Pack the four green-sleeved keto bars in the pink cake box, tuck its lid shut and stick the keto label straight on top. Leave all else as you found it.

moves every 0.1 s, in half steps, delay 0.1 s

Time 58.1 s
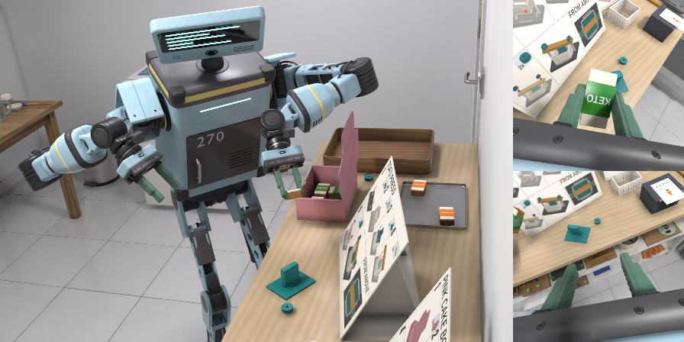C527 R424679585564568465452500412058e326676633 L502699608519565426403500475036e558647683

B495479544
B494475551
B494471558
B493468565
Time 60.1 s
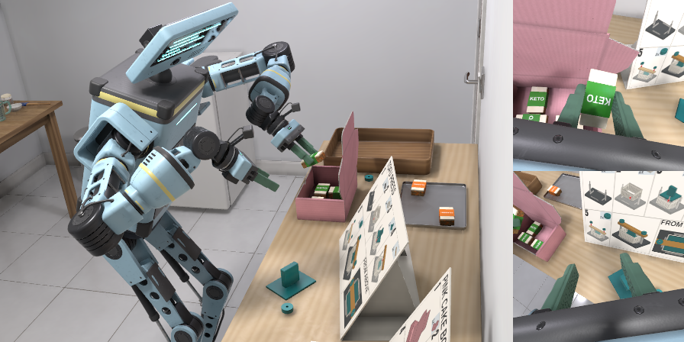C527 R488679587568568525535500406058e387676545 L521699661568565466455500410036e500647753

hold
hold
hold
hold
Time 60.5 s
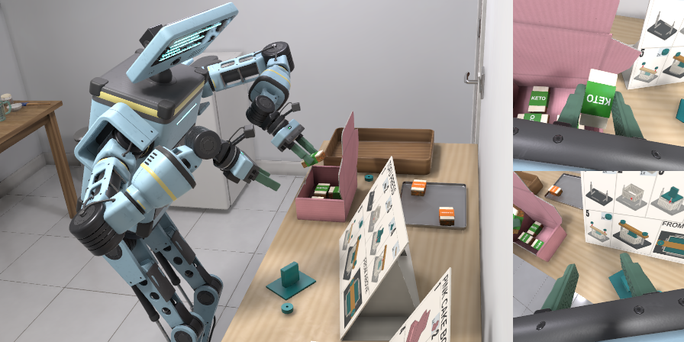C527 R488679587568568525535500406058e387676545 L521699661568565466455500410036e501647753

hold
hold
L509512505503496506500
L516526512506492514500
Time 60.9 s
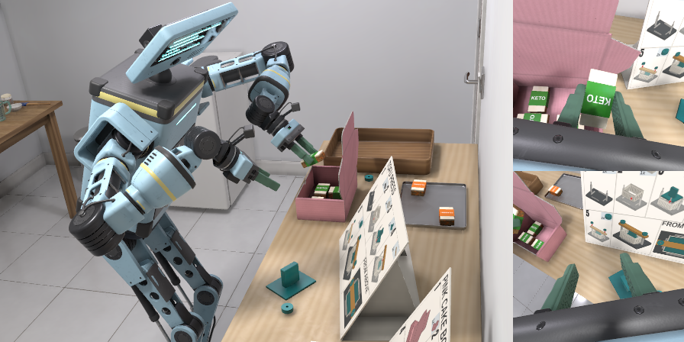C527 R488679587568568525535500406058e387676545 L521699662568565466456500410036e500647753

L524536518508490521500
L530542520509488522500
L530544520509486522500
L526540519509486522500
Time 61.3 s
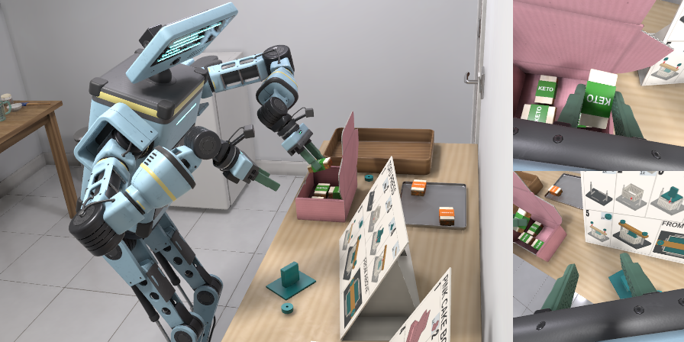C527 R488679587568568525535500406058e387676545 L527708665559577476464499407036e501650754

L520530516508490518500
L514522511505494513500
L507512507503496506500
hold
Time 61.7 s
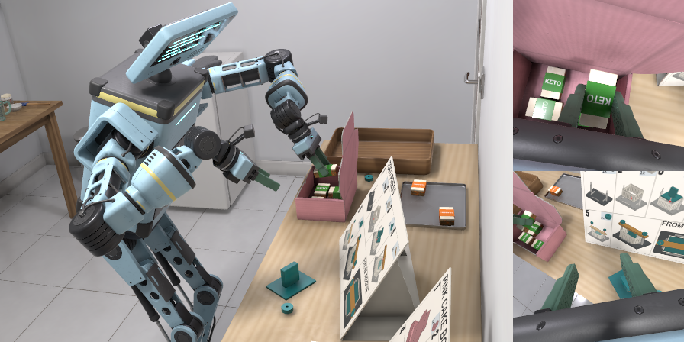C527 R488679587568568525535500406058e387676545 L531714669551585484470500405036e501654753

hold
hold
L514520500e501506493
L527542498e503518491
L527560498e503532491
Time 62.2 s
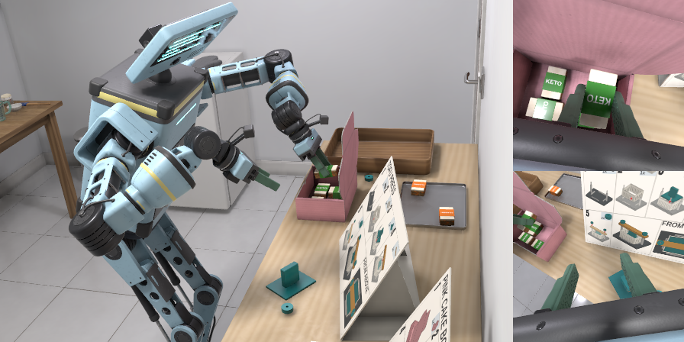C527 R488679587568568525535500406058e387676545 L533717669551585484471500404036e502656752

L520568500500498500500e503540489
L510576501e503544489
L503578500500500500500e501544490
L499566499e498538493
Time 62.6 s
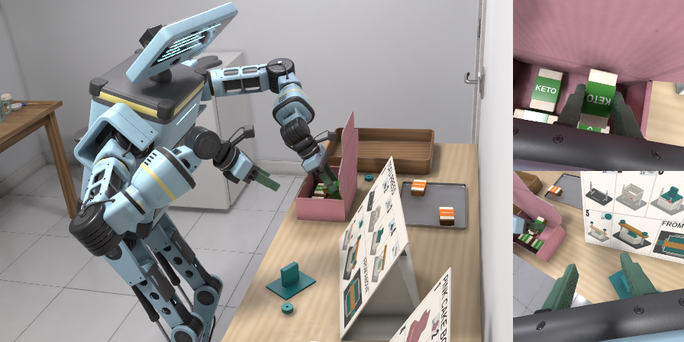C527 R488679587568568525535500406058e387676545 L537731668551585485472500404036e502662750

L499552499e498530493
L497542500e498524493
L499532501500500500513
L500516500
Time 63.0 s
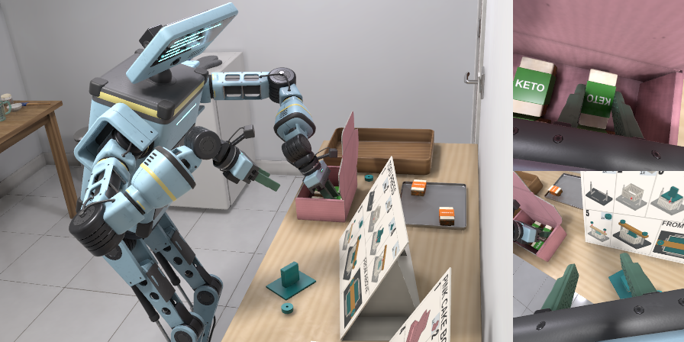C527 R488679587568568525535500406058e387676545 L536743668551585485471500404036e502670748

L500508500
hold
hold
hold
R519506518497490503472 L500476500
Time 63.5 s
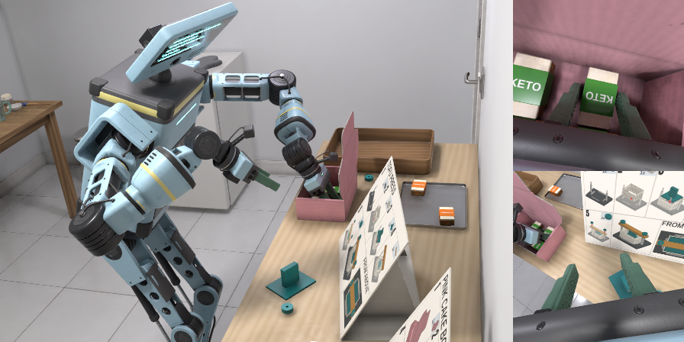C527 R488679587568568525535500406058e387676545 L537745668551585485471500404049e502671748

R542514537496478504500 L500448500
R565522556493466507500 L503422500
R577528570489458509500 L504406504e500442514
R588530581489452509500 L504390510504508501500e498430523
